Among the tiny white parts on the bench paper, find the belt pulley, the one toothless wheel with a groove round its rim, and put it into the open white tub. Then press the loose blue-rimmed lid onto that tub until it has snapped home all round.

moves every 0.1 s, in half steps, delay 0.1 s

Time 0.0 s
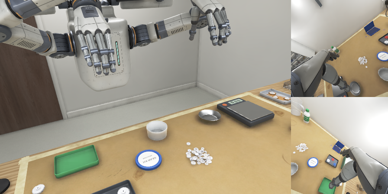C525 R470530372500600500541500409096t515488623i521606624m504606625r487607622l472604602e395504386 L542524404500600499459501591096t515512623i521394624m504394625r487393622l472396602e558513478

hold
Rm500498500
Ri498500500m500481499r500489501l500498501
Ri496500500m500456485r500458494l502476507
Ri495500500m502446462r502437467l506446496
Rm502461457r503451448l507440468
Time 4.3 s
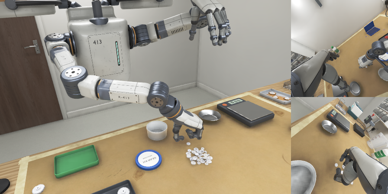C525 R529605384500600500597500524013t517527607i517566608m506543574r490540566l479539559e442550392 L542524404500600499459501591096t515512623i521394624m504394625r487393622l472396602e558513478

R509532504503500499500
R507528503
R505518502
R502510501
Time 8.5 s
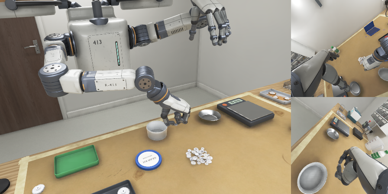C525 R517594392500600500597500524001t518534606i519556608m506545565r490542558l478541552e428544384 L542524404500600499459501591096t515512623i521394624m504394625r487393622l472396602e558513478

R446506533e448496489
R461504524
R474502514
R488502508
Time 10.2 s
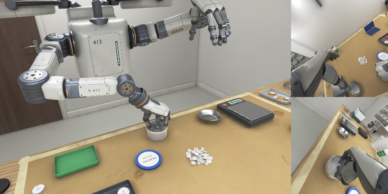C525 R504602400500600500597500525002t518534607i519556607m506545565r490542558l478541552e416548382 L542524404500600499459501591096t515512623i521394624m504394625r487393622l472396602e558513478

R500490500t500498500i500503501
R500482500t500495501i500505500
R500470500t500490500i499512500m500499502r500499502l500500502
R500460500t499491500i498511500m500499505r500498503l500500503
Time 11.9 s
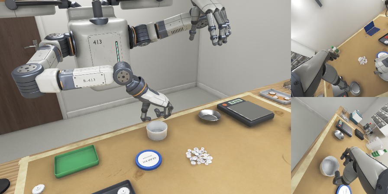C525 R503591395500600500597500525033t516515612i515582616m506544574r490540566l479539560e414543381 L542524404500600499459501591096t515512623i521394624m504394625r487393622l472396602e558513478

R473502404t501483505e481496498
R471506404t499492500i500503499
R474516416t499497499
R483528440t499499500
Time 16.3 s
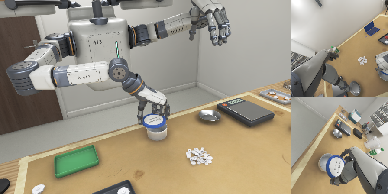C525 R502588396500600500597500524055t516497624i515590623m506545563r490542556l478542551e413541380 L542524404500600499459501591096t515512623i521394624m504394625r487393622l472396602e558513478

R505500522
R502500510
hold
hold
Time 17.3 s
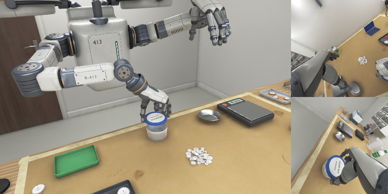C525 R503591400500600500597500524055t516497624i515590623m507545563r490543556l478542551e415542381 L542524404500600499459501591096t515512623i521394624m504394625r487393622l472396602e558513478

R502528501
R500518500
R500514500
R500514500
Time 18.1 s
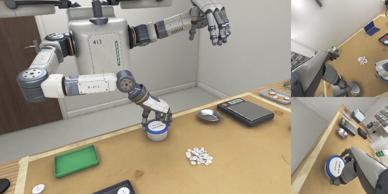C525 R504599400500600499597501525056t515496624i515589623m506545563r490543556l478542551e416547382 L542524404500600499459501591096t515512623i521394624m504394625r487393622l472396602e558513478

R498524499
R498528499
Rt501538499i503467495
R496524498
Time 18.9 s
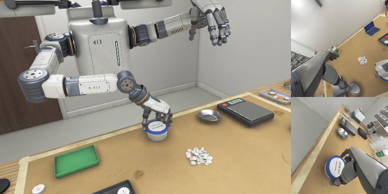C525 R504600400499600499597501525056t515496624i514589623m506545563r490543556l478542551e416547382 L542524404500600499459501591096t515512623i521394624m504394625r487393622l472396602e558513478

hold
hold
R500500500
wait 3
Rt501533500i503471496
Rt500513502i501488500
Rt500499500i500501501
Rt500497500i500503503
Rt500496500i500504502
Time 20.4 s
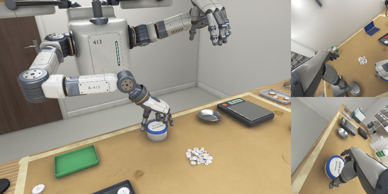C525 R504600400499600499597501525071t515487623i514603624m507544567r490541559l478540553e416547382 L542524404500600499459501591096t515512623i521394624m504394625r487393622l472396602e558513478

Rm500499505r500500504l500500503
Rr500500502l500500502
Rt500501500r500500502
Rm500500501l501500501
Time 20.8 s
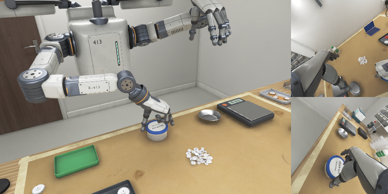C525 R504600400499600499597501525069t515490624i515604624m506544573r490541565l478540558e416547382 L542524404500600499459501591096t515512623i521394624m504394625r487393622l472396602e558513478

Rl501500501
Rr500500501
Rl500499501
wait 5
R498492499
R498482499
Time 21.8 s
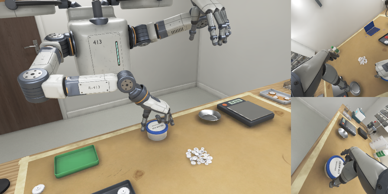C525 R504599400499600499597501525069t515490623i515604624m506544574r490541566l479539560e416547382 L542524404500600499459501591096t515512623i521394624m504394625r487393622l472396602e558513478

R498462499
R500444500
R502434501
R502432501
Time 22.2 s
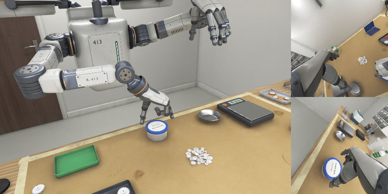C525 R504588400499600499597501525069t515490623i515604624m506544574r490541566l479539560e416542381 L542524404500600499459501591096t515512623i521394624m504394625r487393622l472396602e558513478

R502444501
R500460500
R500480500
R501492498500502500500
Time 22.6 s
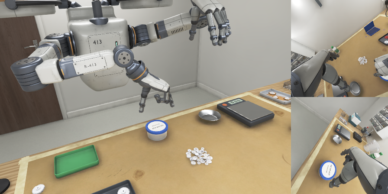C525 R504579400499600499597501525069t515490623i515604624m506544574r490541566l479539560e416538380 L542524404500600499459501591096t515512623i521394624m504394625r487393622l472396602e558513478

hold
hold
hold
hold
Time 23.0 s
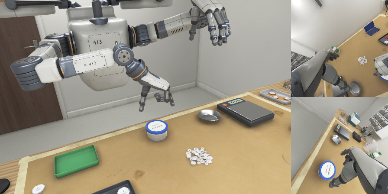C525 R504578400499600499597501524069t515490623i515604624m506544574r490541566l479539560e416537380 L542524404500600499459501591096t515512623i521394624m504394625r487393622l472396602e558513478

hold
hold
hold
hold
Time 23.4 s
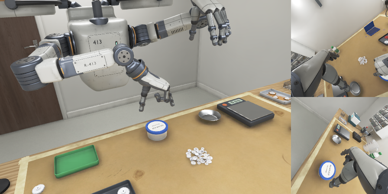C525 R504579400499600499597501524069t515490623i515604624m506544574r490541566l479539560e416537380 L542524404500600499459501591096t515512623i521394624m504394625r487393622l472396602e558513478

hold
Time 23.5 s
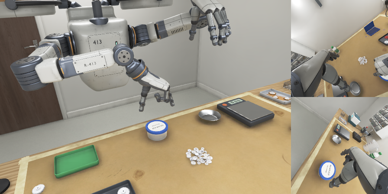C525 R504579400499600499597501524069t515490623i515604624m506544574r490541566l479539560e416537380 L542524404500600499459501591096t515512623i521394624m504394625r487393622l472396602e558513478

hold
hold
hold
hold
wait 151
done
